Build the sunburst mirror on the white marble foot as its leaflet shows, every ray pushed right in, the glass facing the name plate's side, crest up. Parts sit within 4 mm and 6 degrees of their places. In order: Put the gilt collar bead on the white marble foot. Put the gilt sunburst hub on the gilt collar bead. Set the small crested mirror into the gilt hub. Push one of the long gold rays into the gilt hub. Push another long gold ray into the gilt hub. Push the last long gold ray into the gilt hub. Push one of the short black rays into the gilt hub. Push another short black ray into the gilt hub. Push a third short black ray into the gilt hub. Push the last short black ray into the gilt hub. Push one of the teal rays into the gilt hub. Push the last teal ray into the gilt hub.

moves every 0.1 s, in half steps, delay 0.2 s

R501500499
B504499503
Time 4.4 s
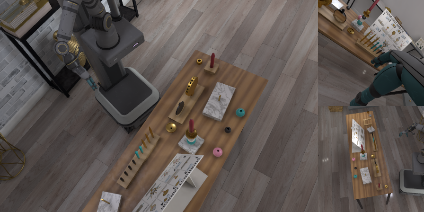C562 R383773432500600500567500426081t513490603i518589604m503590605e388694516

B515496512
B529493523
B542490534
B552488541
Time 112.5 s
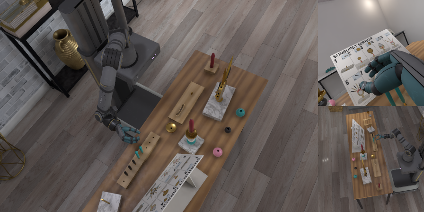C562 R439795362598519489492484402020t513523604i520555605m505556605e422730428

R415542418509528483500
R423540420510528485500
R449526444506520490500
R478512474
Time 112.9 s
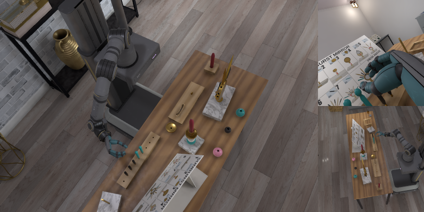C562 R423803347596509474475490404020t513523604i520555605m505556605e413743424

hold
hold
hold
R502498499
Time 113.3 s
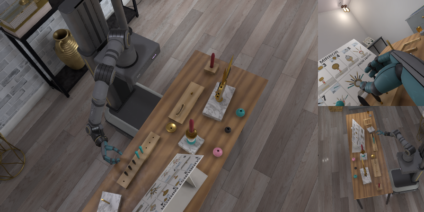C562 R420804343595508470470492405020t513523604i520555605m505556605e411746424

R502498499
R503498498
hold
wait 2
R482518469503510494500
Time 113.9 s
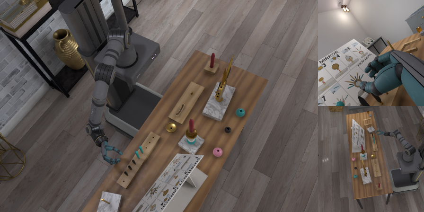C562 R420804343595508470470492405020t513523604i520555605m505556605e411746424

R467538443506520487500
R473548437507524484500
R492544454506522487500
R504528475505516493500
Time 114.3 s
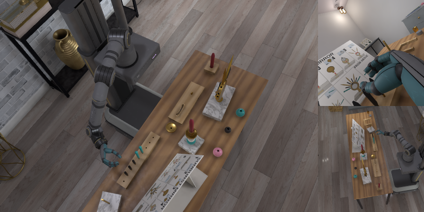C562 R417807338594505465465494406020t513523604i520555605m505556605e410751423

R505514488502508496500
hold
hold
hold
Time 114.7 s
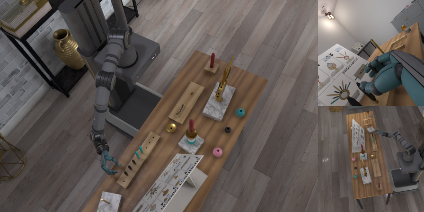C562 R416813331590500456456500410020t513523604i520555605m505556605e409758423

R518516494
R532532488501502502500
R543534482
R538524482
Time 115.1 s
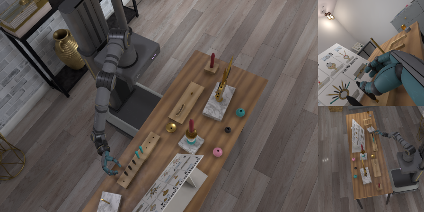C562 R419816330590501455455500410020t513523604i520555605m505556605e410760423

R530512487500500500500
R518504492
R510502497
hold
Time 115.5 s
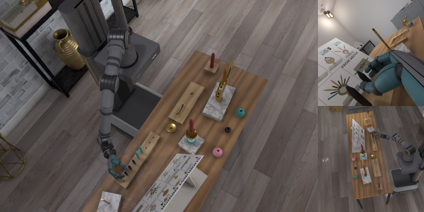C562 R424819328589501455455500411020t513523604i520555605m505556605e412764423

hold
R502498499
hold
Rt500502500i499499500m499498500
Rt499501500
Rt499501500
Rt500502500i499499500m499498500
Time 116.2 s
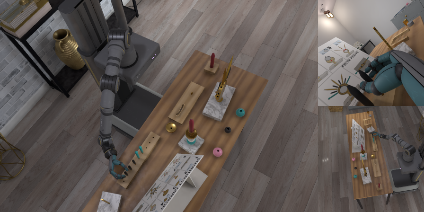C562 R425819327589501455455500411017t512524604i519555605m504554605e412765423

Ri499499500m499498500
Ri499499500
Rt500502500i500498500m500497499
hold
Rm500497499
Rt500502500i500498500
hold
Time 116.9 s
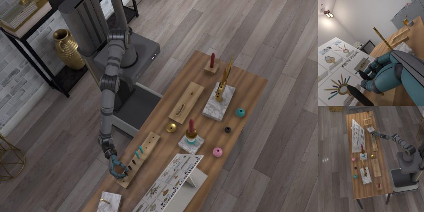C562 R425819327589501455455500411012t513527604i519552605m504550605e412765423

Rt499501501m500498500
Ri499498500
Rt499502500
Rt499505499
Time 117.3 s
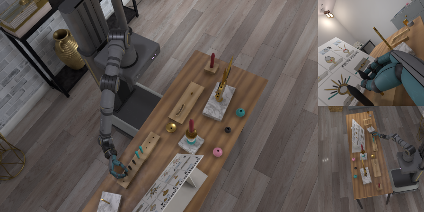C562 R425819327589501455455500411011t512527605i518550605m503549605e412765423

Rt500505499i500498500
R501500502
hold
hold
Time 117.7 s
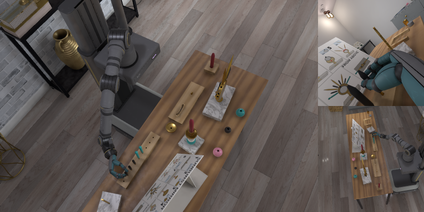C562 R425819327589501455455500411009t512528605i518550605m503550605e412765423

hold
R500496500
R500492500
R500482500
R501472502502500499500
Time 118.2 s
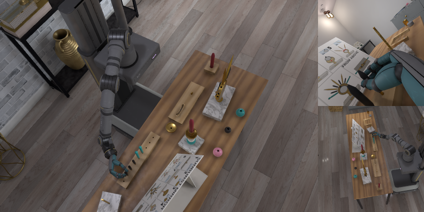C562 R425819328589501455455500411009t512528605i518550605m503550605e412764422

R500462500
R500458500
R500470500
hold
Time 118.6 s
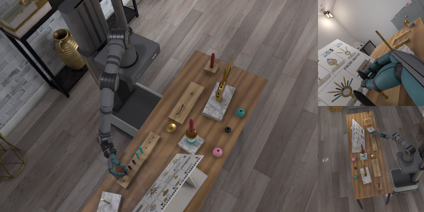C562 R425814328589501455455501411009t512528605i518550605m503550605e413758422

hold
R502498499
hold
hold
hold
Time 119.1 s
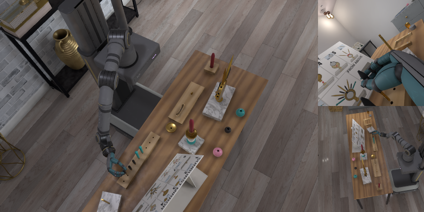C562 R425811327589501455455501411009t512528605i518550606m503550605e413756422

R513468495497486499500
R530438487497472499500
R556420488496460500500
R577422497496458500500
R592428515496458500500
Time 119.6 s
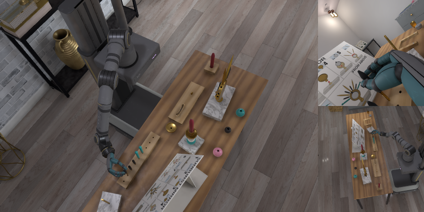C562 R428804326594500465465500406009t512528605i518550606m503550605e413754422

R598436533496460500500
R599446551494464501500e543452507
R597454563495468503500e547444509
R595458574495470503500e549438516
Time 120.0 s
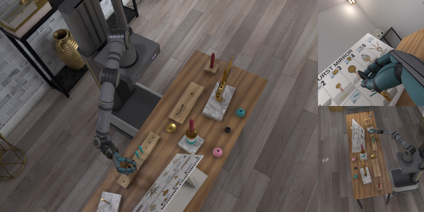C562 R445791330600499491491497400009t512528605i518550606m503550605e419748423

R591460581497472502500
R587464586495474503500
R585466589495474503500
R581468591495476503500
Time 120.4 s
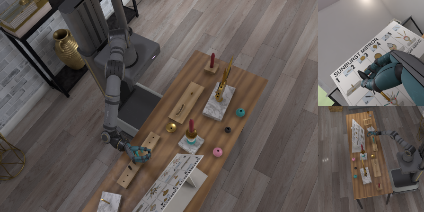C562 R462783345600501509509494401009t512528605i518550606m503550605e427736426

R579470595497478502500
R578470598497478502500
R576470599497478502500
R575470600496480505500
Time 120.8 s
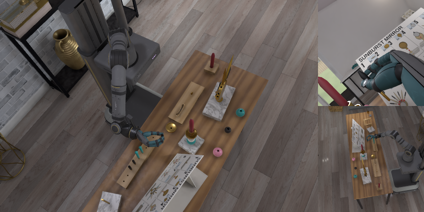C562 R477778362597503522523491403009t512528605i518550606m503550605e433725433

R573472601496480505500
R573472601496482505500
R573472601498482504500
R573472601498482504500
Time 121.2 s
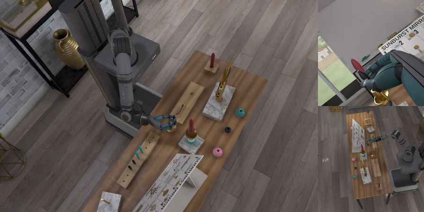C562 R491772381594506534535490407009t512528605i518550606m503550605e438715442

R571472602496482505500
R572472599496482505500
R572470599496482505500
R572470599498482504500
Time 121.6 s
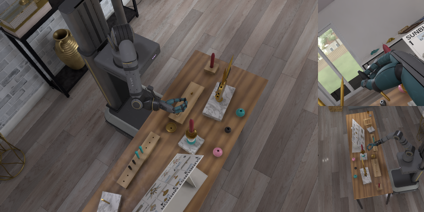C562 R504767400589510544545489411009t512528605i518550606m503550605e439707452

R574468598496482505500
R575466597496482505500
R579466595497482506500
R580464590497482506500
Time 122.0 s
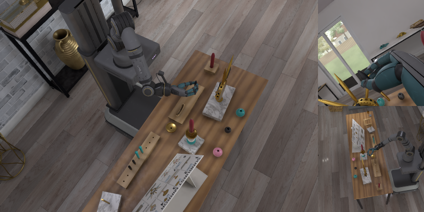C562 R518762419584513553555488417009t512528605i518550606m503550605e440702461

R585462585497482506500
R591458576496480509500
R597456563496478509500
R603460533495474512500
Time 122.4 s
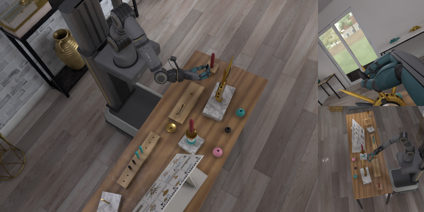C562 R533755436576518562565489424009t512528605i518550606m503550605e441700468

R601472499495474512500
R578496475495478512500
R548522467499484510500
R518548475499492505500e539534472
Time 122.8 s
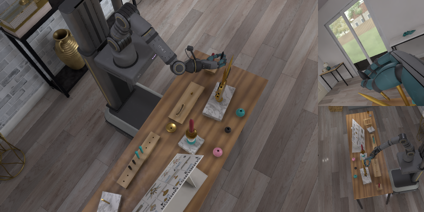C562 R551749442563525573577493437009t512528605i518550606m503550605e449705464

R506564487
R501572497500500500500
R499570498
R499560498
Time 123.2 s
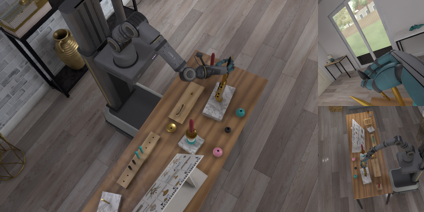C562 R555758438558528577580495441009t512528605i518550606m503550605e455710459

R499548498
R499530498
hold
hold
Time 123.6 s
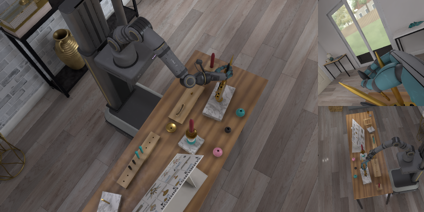C562 R555769438558527577580495441009t512528605i518550606m503550605e458714456

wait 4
R497498499
hold
hold
hold
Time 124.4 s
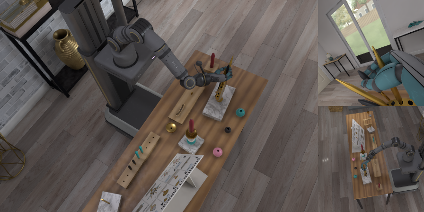C562 R555770438558527577580495441009t512528605i518550606m503550605e457714456

R499504498
R500510496500498500500
R500512496
R499512494
R498512497
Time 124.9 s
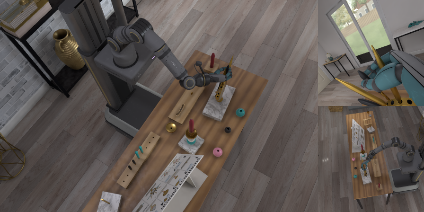C562 R555771438558528577581495441009t512528605i518550606m503550605e458715456

R497512495
R497516495
R496520493
R496524493
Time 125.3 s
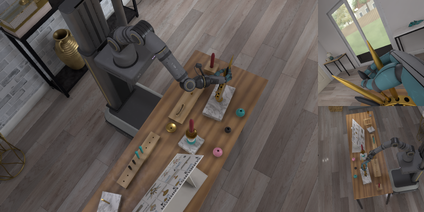C562 R555773437557527577581495442009t512528605i518550606m503550605e459717455

R495524491
R496520493
R496516493
hold
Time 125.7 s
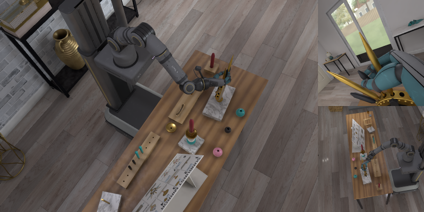C562 R554778436557527577581495441009t512528605i518550606m503550605e460719453

hold
hold
hold
hold
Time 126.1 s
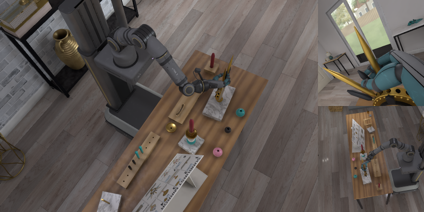C562 R554779435557527577581495441009t512528605i518550606m503550605e460720452

Rt500503499
Rt500501500i500499500m500499500
Rt500499500i500501500m500501500
Rt500499500i500502500m500502500
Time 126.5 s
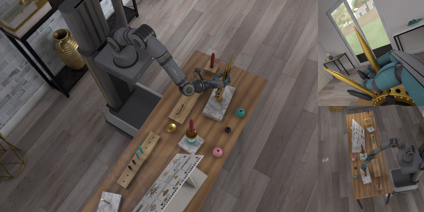C562 R554779436557527577581495441009t512528605i518550606m503550605e460720452

Rt500498500i500502500m500502500
Rt500497500i500503500m500503500
R500490500t500495500i500505500m500505500
R500478500t500497499i501503500m501503500
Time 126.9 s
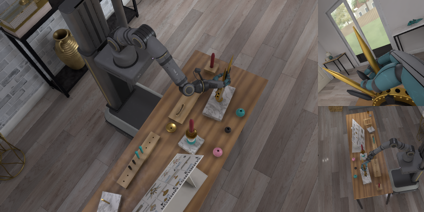C562 R554779435557527577581495441014t512526605i518552606m503552605e460720452

R500458500
R499440498t501500499i501500500m502500500
R499420498i501500500m501500500
R499404498
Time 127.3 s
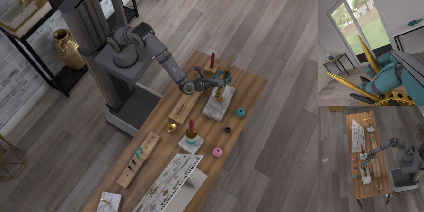C562 R554773435557528577581495441020t512523605i519555606m505555605e458716454

R500390500
R495388496500502500500
R473414478502508499500
R449452456503514498500
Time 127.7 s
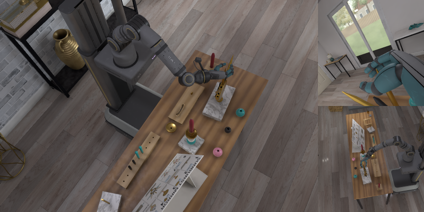C562 R554754435558528577581495441019t513523604i520555606m505555605e453709459

R424492433506516499500
R411516423506516499500
R402532420504516500500
R401538421503516498500
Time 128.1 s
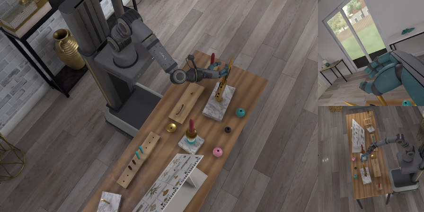C562 R542749425565525572575496434019t513523604i520555606m505555605e446705460

R402542423503516498500
R403544425503516498500
R401544426503516498500
R400544429503518498500
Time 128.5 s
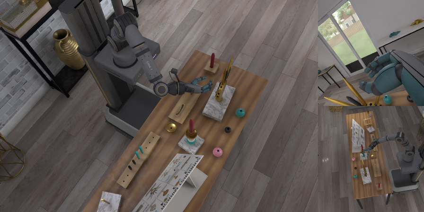C562 R524757410573523565567497426019t513523604i520555606m505555605e442705456

R400544429503520498500
R400546431503520498500
R398546432503520498500
R397546435503522498500
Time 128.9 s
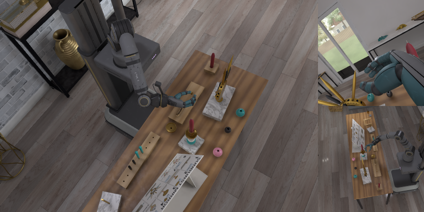C562 R505765397581520556557498418019t513523604i520555606m505555605e438708450

R395544436502524496500
R395542439502526496500
R393542440502528496500
R392542443502528496500
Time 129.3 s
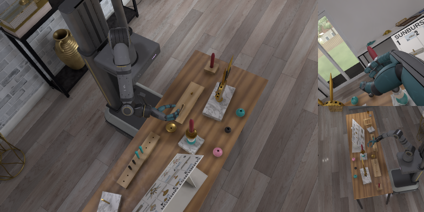C562 R486773385588518543544498410019t513523604i520555606m505555605e434713443

R392544443501530495500
R392544443501530495500
R394544442501532495500
R394544442501532495500
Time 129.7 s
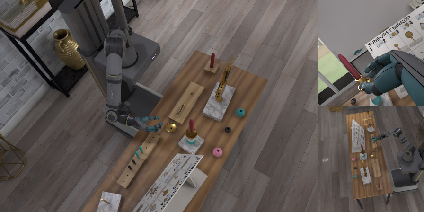C562 R466781373595514526527498404019t513523604i520555606m505555605e427719436

R397546442500532493500
R398548441500530493500e465558467
R402552439500530493500
R404554436500530493500
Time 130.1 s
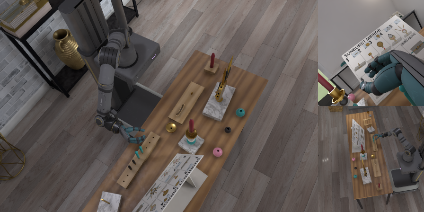C562 R446790362599510507507498400019t513523604i520555606m505555605e420728429

R408558434500530493500
R412560433500530493500
R423566432500530493500
R436568433500530493500
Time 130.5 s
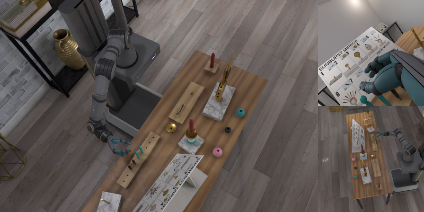C562 R428800349599505489489498401019t513523604i520555606m505555605e412742424

R461564446500528493500
R485554462501524495500
R501534478501516497500
hold
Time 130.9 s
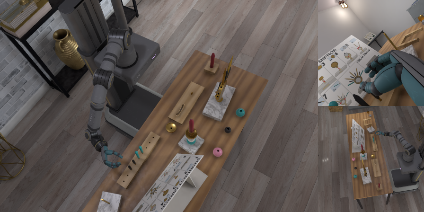C562 R419812339596501472472499404019t513523604i520555606m505555605e407757423

hold
hold
hold
hold
R503500501
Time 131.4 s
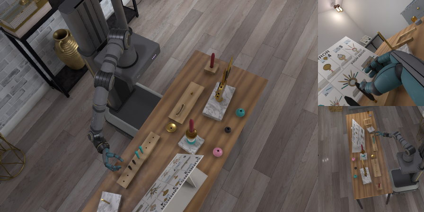C562 R420813337595500469469500405019t513523604i520555606m505555605e407758423

R504500500
hold
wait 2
R519514496
R535528493
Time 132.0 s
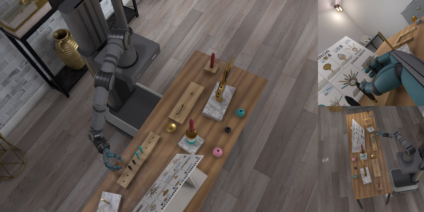C562 R420814337595500469469500405019t513523604i520555606m505555605e407758423

R545532490
R541522490
R532510491
R521504492
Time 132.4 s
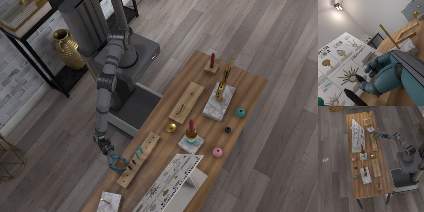C562 R427818336595500469469500405019t513523604i520555606m505555605e410763423

hold
hold
hold
hold
